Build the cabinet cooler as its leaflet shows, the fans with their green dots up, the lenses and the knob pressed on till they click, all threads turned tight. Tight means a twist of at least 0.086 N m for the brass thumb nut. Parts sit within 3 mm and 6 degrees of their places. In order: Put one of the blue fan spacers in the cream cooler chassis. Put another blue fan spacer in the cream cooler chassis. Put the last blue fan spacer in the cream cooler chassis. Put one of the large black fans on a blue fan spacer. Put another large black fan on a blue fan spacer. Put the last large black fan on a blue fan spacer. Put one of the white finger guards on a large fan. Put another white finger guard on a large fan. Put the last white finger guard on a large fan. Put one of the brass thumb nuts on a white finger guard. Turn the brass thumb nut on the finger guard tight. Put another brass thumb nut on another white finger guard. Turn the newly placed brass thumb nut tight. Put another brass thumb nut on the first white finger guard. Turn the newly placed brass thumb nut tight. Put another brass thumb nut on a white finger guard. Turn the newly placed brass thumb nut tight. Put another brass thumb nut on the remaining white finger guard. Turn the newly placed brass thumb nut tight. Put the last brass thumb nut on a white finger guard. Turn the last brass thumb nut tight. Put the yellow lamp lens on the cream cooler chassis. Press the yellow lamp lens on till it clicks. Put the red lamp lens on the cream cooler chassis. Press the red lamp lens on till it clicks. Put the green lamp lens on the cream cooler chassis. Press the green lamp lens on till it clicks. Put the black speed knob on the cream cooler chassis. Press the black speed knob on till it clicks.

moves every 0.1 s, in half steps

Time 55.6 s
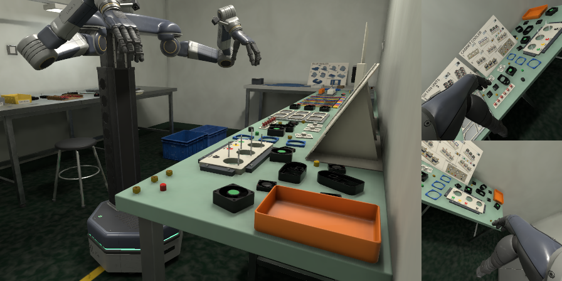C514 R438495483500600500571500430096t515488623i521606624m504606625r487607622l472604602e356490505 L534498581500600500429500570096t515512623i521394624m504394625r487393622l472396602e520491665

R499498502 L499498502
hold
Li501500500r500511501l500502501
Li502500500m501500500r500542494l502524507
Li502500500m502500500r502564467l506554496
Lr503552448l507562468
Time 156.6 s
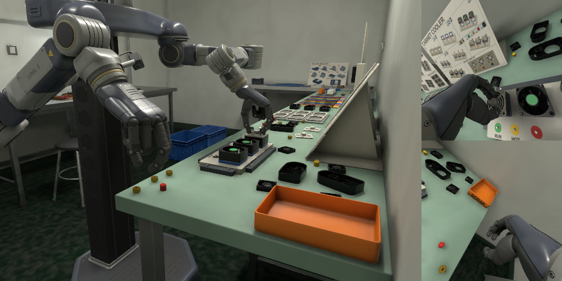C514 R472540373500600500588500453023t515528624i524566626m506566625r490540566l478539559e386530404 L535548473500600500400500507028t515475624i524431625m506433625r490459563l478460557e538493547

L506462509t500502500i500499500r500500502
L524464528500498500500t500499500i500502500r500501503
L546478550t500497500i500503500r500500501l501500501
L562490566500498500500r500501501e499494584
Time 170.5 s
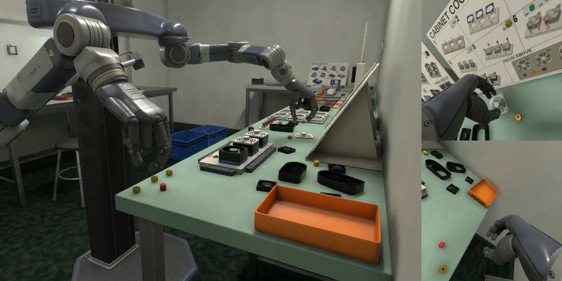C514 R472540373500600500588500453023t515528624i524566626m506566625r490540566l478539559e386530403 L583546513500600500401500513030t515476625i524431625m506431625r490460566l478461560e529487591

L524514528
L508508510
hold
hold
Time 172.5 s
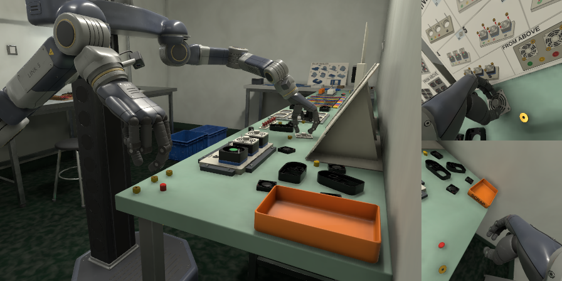C514 R472540373500600500588500453023t515528624i524566626m506566625r490540566l478539559e386530404 L586559516500600501401500515030t515476625i524431625m506431625r490460566l478461560e528494592

hold
hold
L499500502t500495500i500504500m500504500
Li500505500m500505500
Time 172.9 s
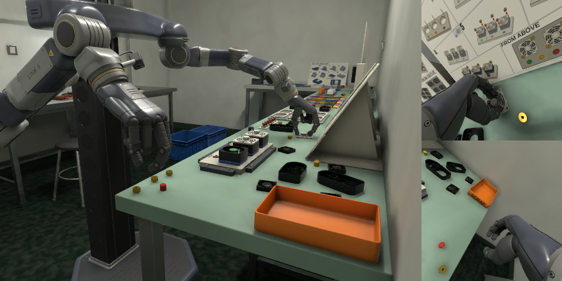C514 R472540373500600500588500453023t515528624i524566626m506566625r490540566l478539559e386530403 L586560516500600501401500515029t515475625i524431625m506431625r490460566l478461560e528494592

Lt500494500m500505500
Lt500495500i500505500m500505500
Lt500495500i500505500m500505500
Lt500495500i500505500m500505500
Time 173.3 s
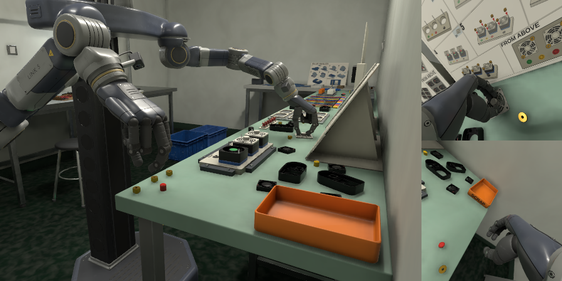C514 R472540373500600500588500453023t515528624i524566626m506566625r490540566l478539559e386530403 L586560516500600501401500514016t515469625i524438625m506438625r490460566l478461560e528494592

Lt500495500i500505500m500505500
Lt500494500i500505500m500500499
Lt500499499i500506500
Lt501494498i499502499m500504498
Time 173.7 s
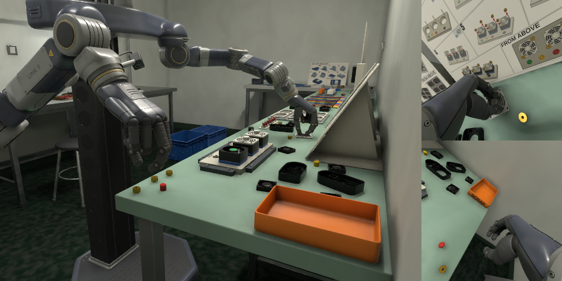C514 R472540373500600500588500453023t515528624i524566626m506566625r490540566l478539559e386530403 L586560516500600501401500514012t515467625i525442626m506439625r490460566l478461560e528494592

Lt501490497i498503498m500507498r500499498l501499498
Lt501488496r500500497
Lt501490497m500505499l501499497
Lt501492498r500500497
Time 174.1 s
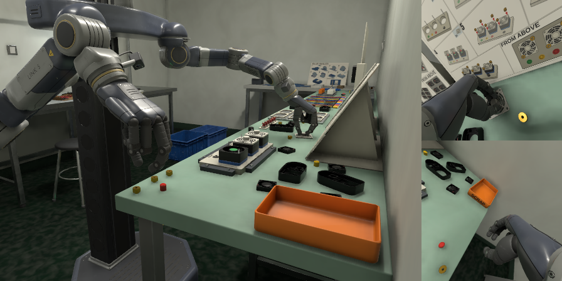C514 R472540373500600500588500453023t515528624i524566626m506566625r490540566l478539559e386530403 L586560516500600501401500514010t515466624i523442625m506440625r490460563l479460557e528494592

Li500503499r500500497l500500498
Ll500500498
Lr500500497l500500498
L497496501
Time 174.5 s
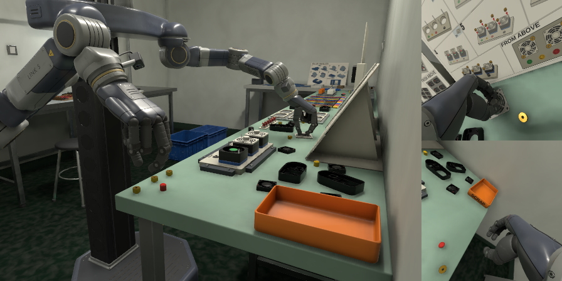C514 R472540373500600500588500453023t515528624i524566626m506566625r490540566l478539559e386530403 L586560516500600501401500514010t515466625i524442625m506440626r490460560l479460555e528494592

L497472501r500499498l500499498
L498446499500502500500
L489438488500504500500
L475442473500506500500r500499499l500500499e506464487
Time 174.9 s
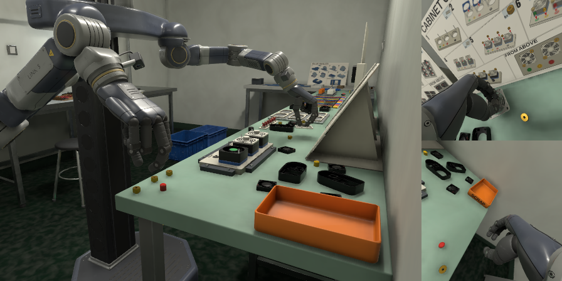C514 R472540373500600500588500453023t515528624i524566626m506566625r490540566l478539559e386530403 L584549514500600501401500516010t515467625i524442625m506440626r490459558l478459553e528490592

L454456450500506500500e514468473
L436472430500508500500e520482460
L429484423500508500500e523492452
L429490420500508500500e525496442
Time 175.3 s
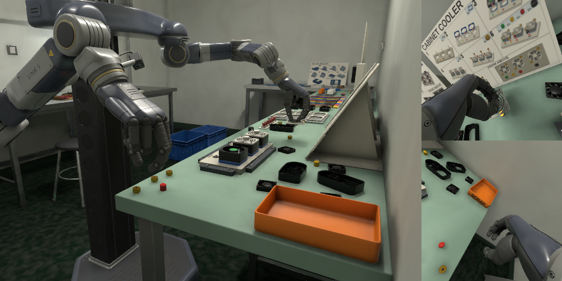C514 R472540373500600500588500453023t515528624i524566626m506566625r490540566l478539559e386530404 L573544501500600501402500521010t515466625i524442625m506440626r490458558l478459552e532485584

L427492419500508500500e524496432
L427494419499508502500e522498428
L427494419499508502500e519498426
L429492420500508500500t500490497i499503499r499499499l500499499e516498416
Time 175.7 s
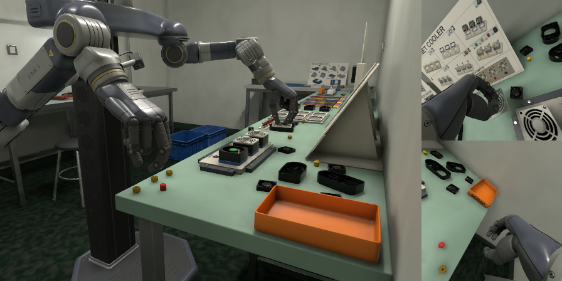C514 R472540373500600500588500453023t515528624i524566626m506566625r490540566l478539559e386530404 L555543481500600501404500528010t515466625i524442625m506440626r490458558l478459552e537484569

L427494422500508500500t500491498m500505498e511500413
L426494421500508500500t500492498e505494411
L427494422500508500500e498496407
L429492420499508502500e492500405
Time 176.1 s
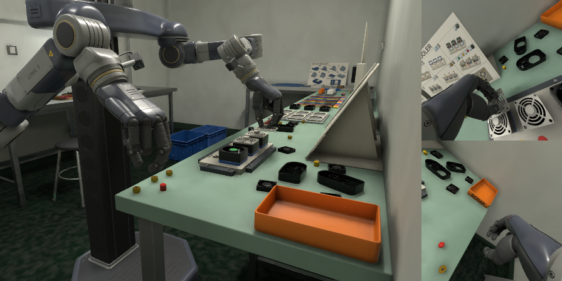C514 R472540373500600500588500453023t515528624i524566626m506566625r490540566l478539559e386530403 L539541462500600501406500534010t515466625i524442625m506440626r490457557l478458551e538484549

L429492420499508502500e486502406
L427494422498508499500e479502406
L427496422498508499500e472500409
L428498425500508500500
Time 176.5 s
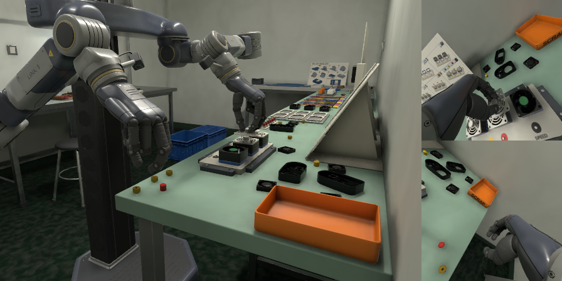C514 R472540373500600500588500453023t515528624i524566626m506566625r490540566l478539559e386530404 L523540444500600501408499539010t515466625i524442625m506440626r490457557l478458551e533483528

L438506434500508500500
L451514447497506501500
L473516472497504501500
L490512493
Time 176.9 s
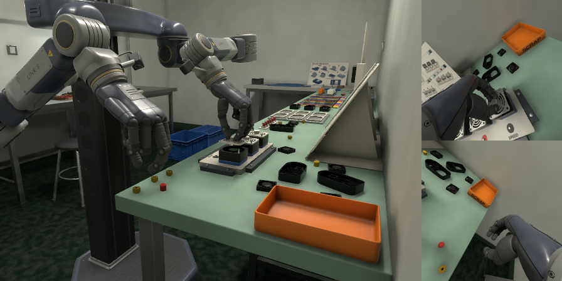C514 R472540372500600500588500453023t515528624i524566626m506566625r490540566l478539559e386530403 L514543434500600501410499543010t515466625i524442625m506440626r490457557l478458551e528487516

L499506502
hold
L498500503
L498500503
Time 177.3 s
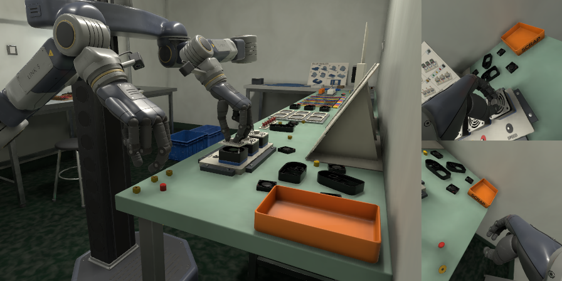C514 R472540373500600500588500453023t515528624i524566626m506566625r490540566l478539559e386530403 L514544434500600500410500543010t515466625i524442625m506440626r490457557l478458551e528487515

hold
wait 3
L499498504
hold
L501498503
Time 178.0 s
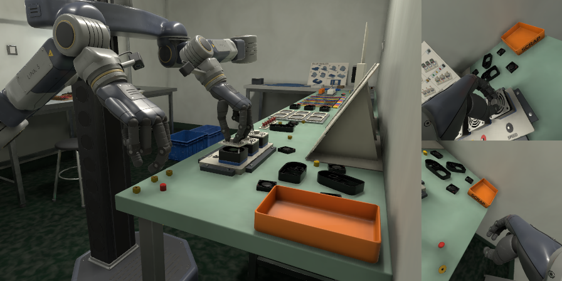C514 R472540373500600500588500453023t515528624i524566626m506566625r490540566l478539559e386530403 L514544435500600500410500543010t515466625i524442625m506440626r490457557l478458551e528487516

hold
hold
L501504503e498496496
L502508501501500498500
L502508501
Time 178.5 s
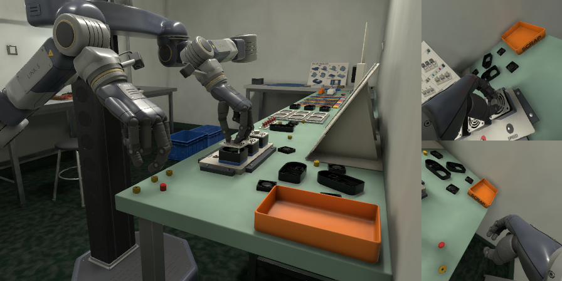C514 R472540373500600500588500453023t515528624i524566626m506566625r490540566l478539559e386529404 L515545434500600501410500543010t515466625i524442625m506440626r490457557l478458551e527487515

L499508502
Li500502500r500500501l501501501
hold
hold
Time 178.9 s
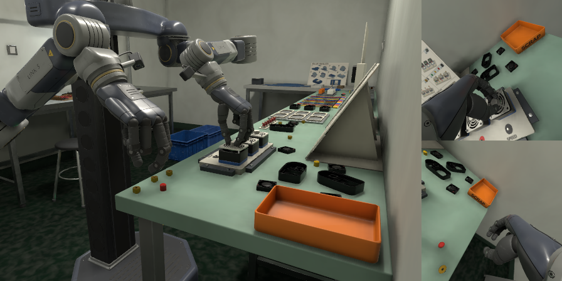C514 R472540373500600500588500453023t515528624i524566626m506566625r490540566l478539559e386530404 L515546434500600501410500543010t515466625i524442626m506440626r490458557l478459552e527487515

L501502503
L501506503
L501506503
L501506503
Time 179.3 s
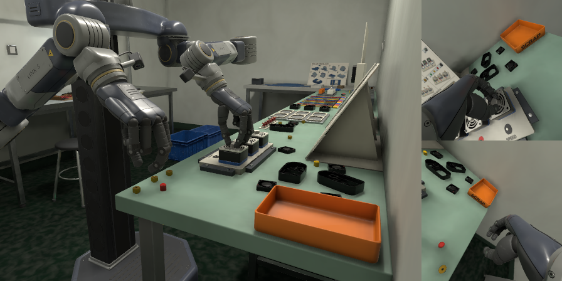C514 R472540373500600500588500453023t515528624i524566626m506566625r490540566l478539559e386530404 L515547434500600501410500543010t515466625i524442626m506440626r490458558l478459552e527488515

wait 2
Lt500491497i499503499r500500499
Lt500490497m499506498l500499499
Lt500492498m500504498
Lt500497500i500501500m500501500l501500500
Lt500501500i500499500m500499500r500500501l500501501
Lt500502500i500497500m500498500
Lt500503500i500496500m500496500
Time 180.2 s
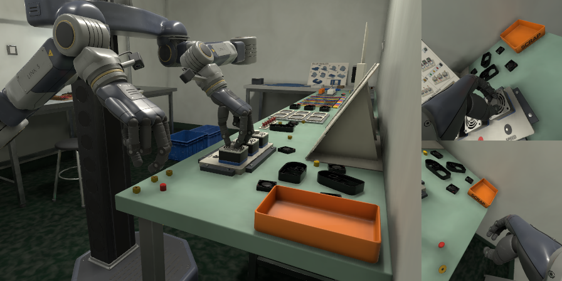C514 R472540373500600500588500453023t515528624i524566626m506566625r490540566l478539559e386530404 L515548434500600501410500543013t515468625i524441626m506439626r490458558l478459552e527488515

Lt500504500i500495500m500495500
Lt500506500i500494500m500495500r500500502l501501502
Lt500506500l501501504
Lm500499500r500503504l501501503
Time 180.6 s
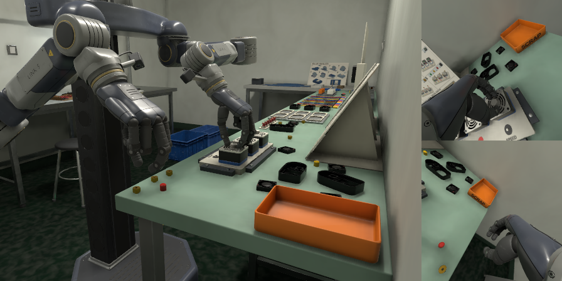C514 R472540373500600500588500453023t515528624i524566626m506566625r490540566l478539559e386530404 L515548434500600501410500543022t515472625i524435626m506434626r490458560l478460554e527488515

Lt499504500r500502504
L498498503r500501504l500500502
L498480506r500499503
L504462512t500501500i499500500r500500502l500500502
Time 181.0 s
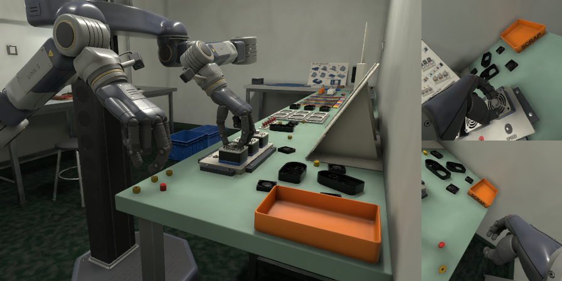C514 R472540373500600500588500453023t515528624i524566626m506566625r490540566l478539559e386530404 L515546435500600501410500543026t515475625i524434626m506434626r490460564l478461557e528488516

L519462532498502499500t500498500r500500502l500500502e519476537
L536474558500504500500t500497500e531480565
L548486579500504500500l501500501e536490585
L553496589500504500500i501500500e535496598
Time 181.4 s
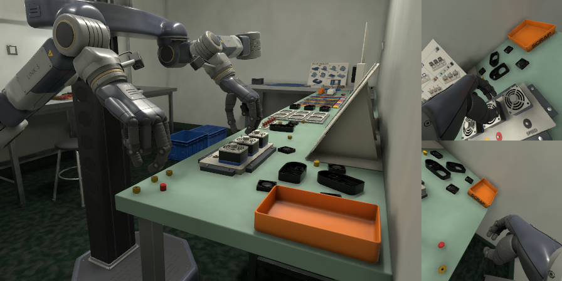C514 R472540373500600500588500453023t515528624i524566626m506566625r490540566l478539559e386530403 L522540446501600500411500545024t515473625i523434626m506434626r490460566l478461559e533484528

L555502593500504500500e530500610
L555502593500504500500e520500610
L556502591502504501500e512500614
L556502591502504501500e501504612
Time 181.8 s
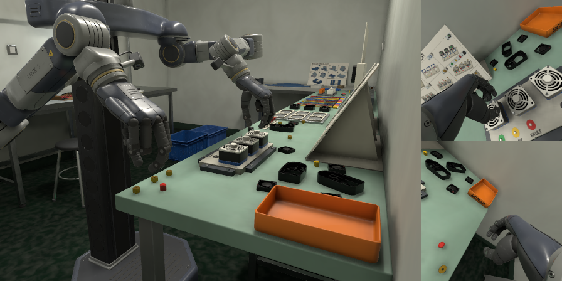C514 R472540373500600500588500453023t515528624i524566626m506566625r490540566l478539559e386530404 L535541466500600500412500548023t515473625i524434626m506434626r490460566l479461559e538484553

L555502593500504500500e490500614
L555504593e482502616
L555502593500502500500e473504607
L555502590500504500500e465504605
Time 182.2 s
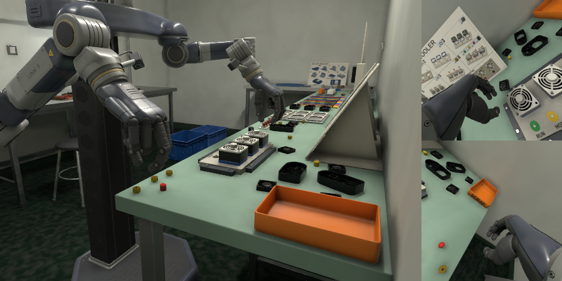C514 R472540373500600500588500453023t515528624i524566626m506566625r490540566l478539559e386530404 L546542484500600500413500550023t515472625i524434626m506434626r490460566l479461559e534484578

L556504591500504500500e458508597
L556502591500504500500e453506587
L556502591500504500500e449506582
L555502593500504500500e448504569
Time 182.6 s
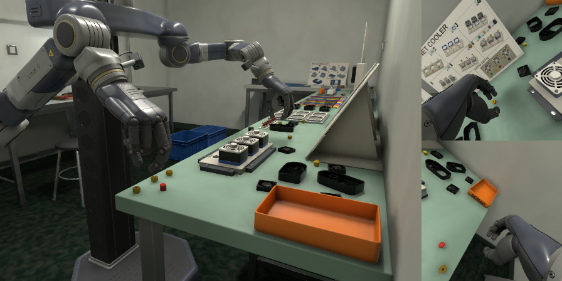C514 R472540373500600500588500453023t515528624i524566626m506566625r490540566l478539559e386530404 L560543506500600500415500553023t515472625i524434626m506434626r490460566l479461559e524485599

L554502592500504500500e450506560
L556502591500504500500e454512551
L556502591500504500500e457510541
L556504591
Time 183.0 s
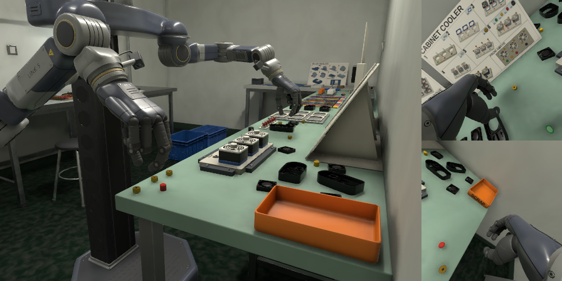C514 R472540373500600500588500453023t515528624i524566626m506566625r490540566l478539559e386530404 L573543527500600500417500556023t515472625i524434626m506434626r490460566l479461559e513487611

L555504590500504500500
L555502590500504500500
L554502592501504498500e485516512
L554502592501504498500e491514506
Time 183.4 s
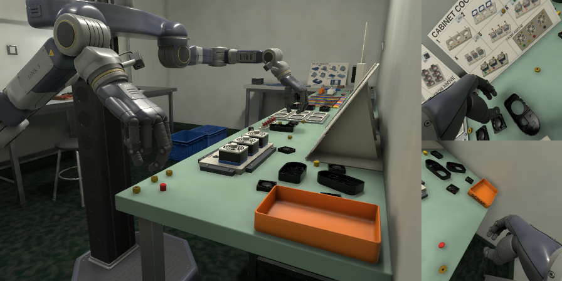C514 R472540373500600500588500453023t515528624i524566626m506566625r490540566l478539559e386530403 L585544547500600500418500558023t515472625i524434626m506434626r490460566l479461559e507492615

L556502591501504498500e496518502
L555502590500504500500
L555504590500504500500
L553506586501504498500
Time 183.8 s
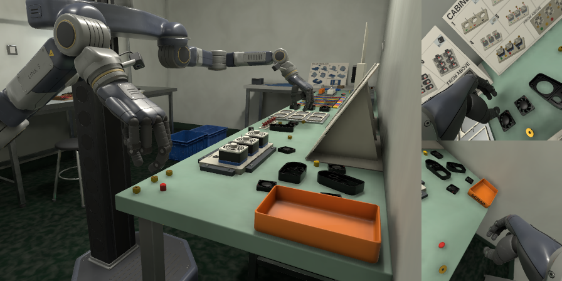C514 R472540373500600500588500453023t515528624i524566626m506566625r490540566l478539559e386530403 L598545567500600500420500560023t515472625i524434626m506434626r490460566l479461559e507497615

L544514574503504499500e520512482
L532520556e522508481
L517516531500502500500e513508487
L505508511
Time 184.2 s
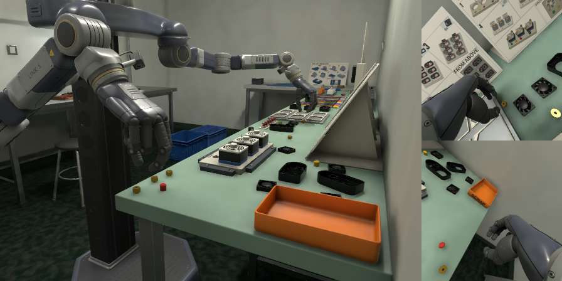C514 R472540373500600500588500453023t515528624i524566626m506566625r490540566l478539559e386530404 L606549580500600500421500562023t515472625i524434626m506434626r490460566l479461559e511500611

L499502502501500498500
hold
hold
hold
hold
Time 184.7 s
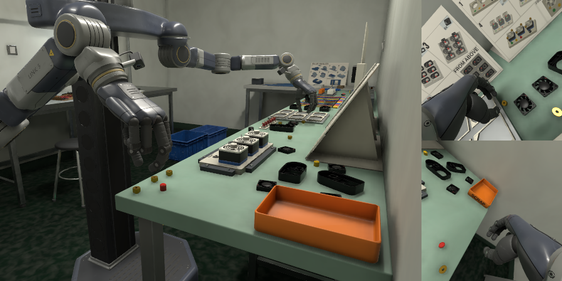C514 R472540373500600500588500453023t515528624i524566626m506566625r490540566l478539559e386530403 L606549580500600500421500562023t515472625i524434626m506434626r490460566l479461559e511500612

L498498499
L498498496
hold
hold
hold
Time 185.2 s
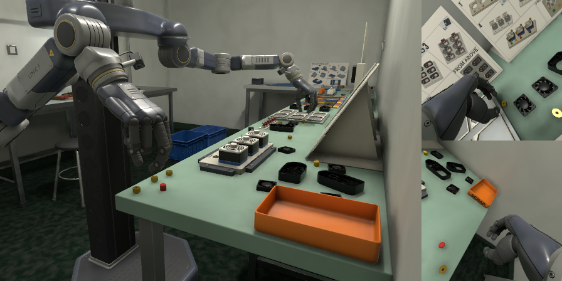C514 R472540373500600500588500453023t515528624i524566626m506566625r490540566l478539559e386530403 L606549579500600500421500562023t515472625i524434626m506434626r490460566l479461559e511500611

L493518493
L489538488
L491544492
L497540498
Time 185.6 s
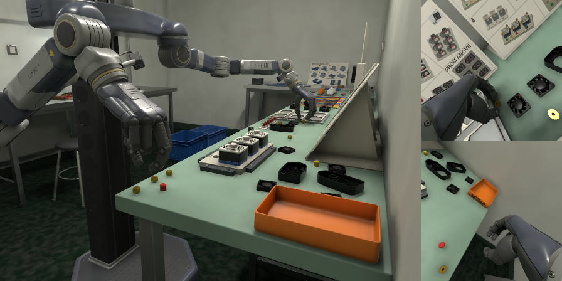C514 R472540373500600500588500453023t515528624i524566626m506566625r490540566l478539559e386530403 L604557578500600500421500562023t515472625i524434626m506434626r490460566l479461559e510504611

L498532499
L498520499
hold
L497500501
Lt500495500i500505500m500505500
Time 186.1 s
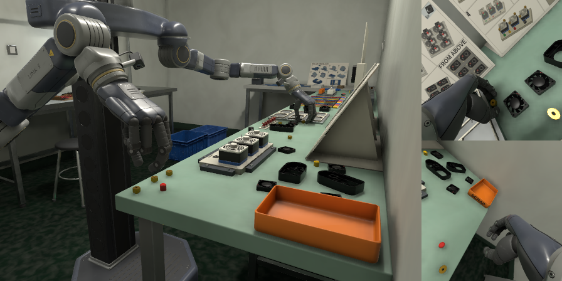C514 R472540373500600500588500453023t515528624i524566626m506566625r490540566l478539559e386530403 L604561577500600500421500562023t515472625i524434626m506434626r490460566l479461559e510507611

Li500506500m500506500
Lt500494500i500506500m500506500
Lt500494500i499506500m500506500
Lt500494500
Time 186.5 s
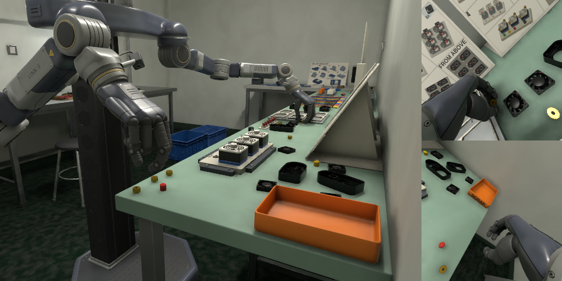C514 R472540373500600500588500453023t515528624i524566626m506566625r490540566l478539559e386530403 L604561578500600500421500562012t515468625i524441626m506440626r490460566l479461559e510507611

Lt501495499i499503499m500503499
Lt501490496i499504498m500504497r500500498l500500498
Lt501488496i499504498m500506497r500500497
Lt500490497m500505498l501500497
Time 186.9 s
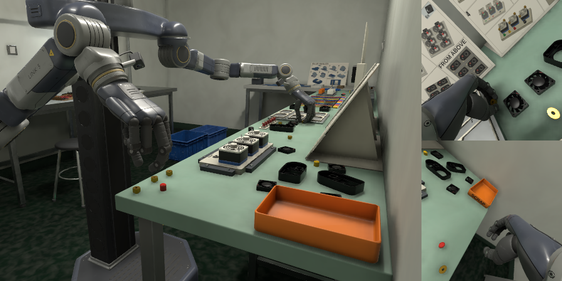C514 R472540373500600500588500453023t515528624i524566626m506566625r490540566l478539559e386530403 L604561577500600500421500562008t515465624i523444625m506441625r490460564l479461558e510507611

Lt500488496i499505498m499507497r500500497
Lr500500497l501499498
Lt501486495i499506498m499508496l500500498
Lr500500497l500500498
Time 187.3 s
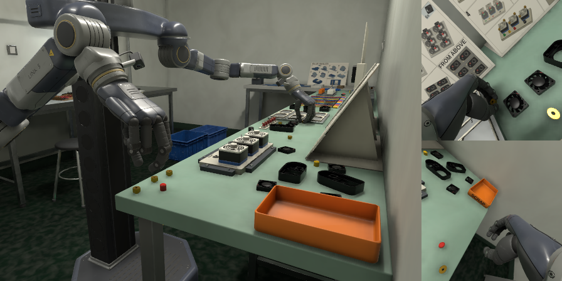C514 R472540373500600500588500453023t515528624i524566626m506566625r490540566l478539559e386530403 L604561577500600500421500562007t515465624i523444625m505442625r490460561l479460555e510507611

L500494500e503490499
L500470500t500488496i499507498r500499497l500499498e503478502
L497446498e501472506
L486438488e495468511
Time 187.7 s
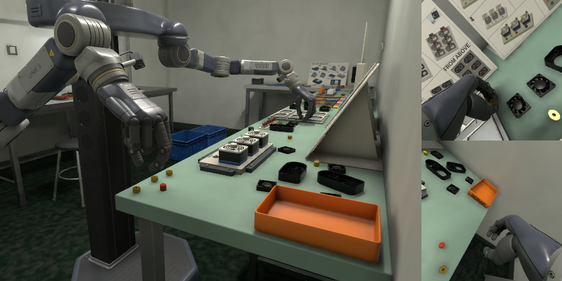C514 R472540373500600500588500453023t515528624i524566626m506566625r490540566l478539559e386530404 L605557577500600500421500562006t516464624i523444625m505442625r490459559l479460553e510503612

L476442474t499488496r500499498l500499498
L460456449
L444472426e482478516
L435484417r499499499e483478515
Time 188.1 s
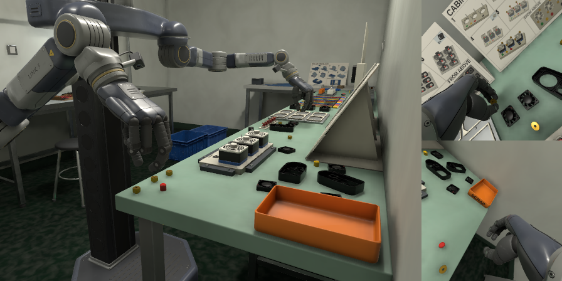C514 R472540373500600500588500453023t515528624i524566626m506566625r490540566l478539559e386530404 L596546566500600501421500562006t515464624i523444625m505442625r490458556l478459551e506497615

L432490415e489480509
L433492413e494480505
L433494413e504478498
L433494413e511478495
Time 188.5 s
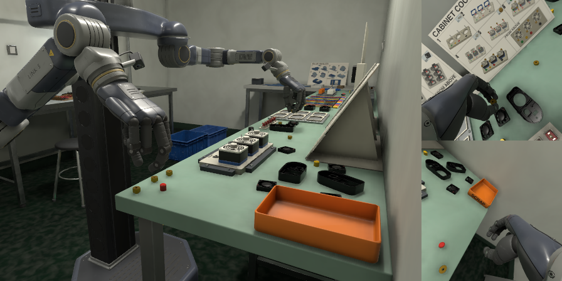C514 R472540373500600500588500453023t515528624i524566626m506566625r490540566l478539559e386530404 L582544547501600501421500562006t515464624i523444625m505442625r490458556l478458551e505492617

L435494415e518478488
L435492415e523478484
L433492413e530476477
L432494415499500502500e537484470
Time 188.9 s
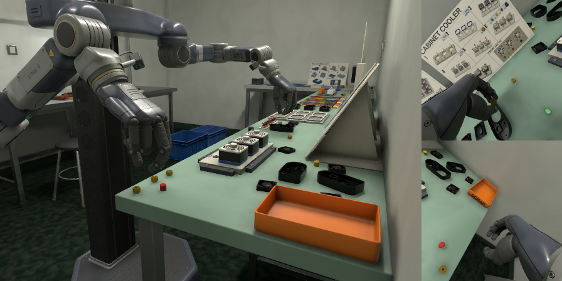C514 R472540373500600500588500453023t515528624i524566626m506566625r490540566l478539559e386530403 L567543528500600500421500562006t515464624i523444625m505442625r490458556l478458551e509487613

L435494415e544484460
L435494415t498488496r500499500
L433494413
L435492415
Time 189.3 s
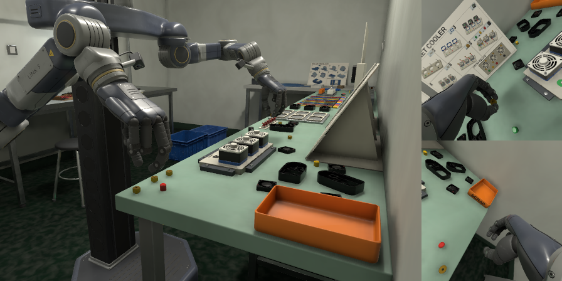C514 R472540373500600500588500453023t515528624i524566626m506566625r490540566l478539559e386530403 L553542508500600500422500562006t514464624i523444625m505442625r490457556l478458551e520484603

L434494416e557492420
L434496416e555488409
L435498417e549492403
L445508429e538504408
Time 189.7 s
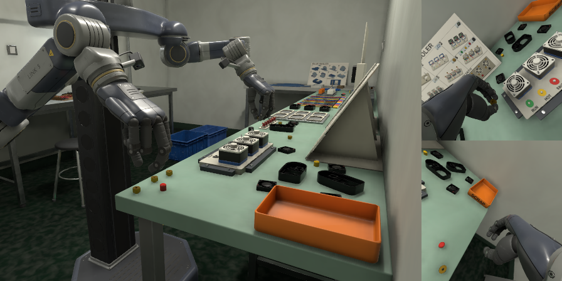C514 R472540373500600500588500453023t515528624i524566626m506566625r490540566l478539559e386530404 L538541489500600500422500562006t514465624i523445625m505442625r490457556l478458551e532483584

L458516445e527512424
L474518470t500490497i499505498m501507498e515510457
L488512492t499492498i499504498m501506498
L498506503
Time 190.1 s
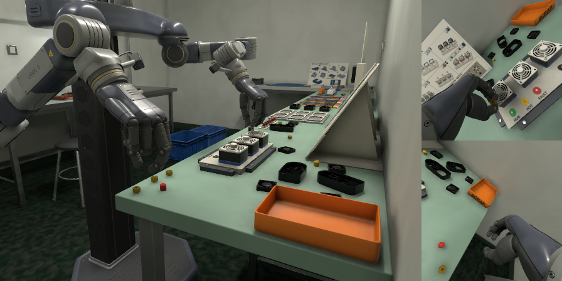C514 R472540373500600500588500453023t515528624i524566626m506566625r490540566l478539559e386530404 L532544481500600500421500562007t514465624i523445625m506442626r490457556l478458551e536484573

Li499503499
L499502502t501491497m499505497
Li500502499
Li500502499
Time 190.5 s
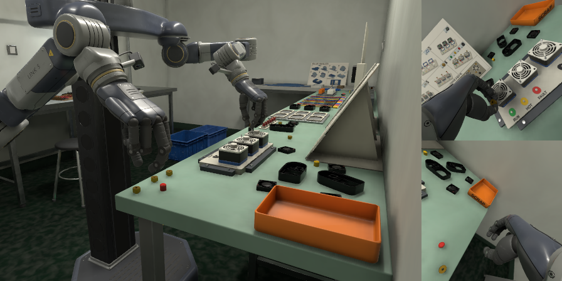C514 R472540373500600500588500453023t515528624i524566626m506566625r490540566l478539559e386530404 L532545481500600500421500562007t514466624i523445625m506441625r490457556l478458551e536485573

Lm500506498
Li499503499
hold
hold
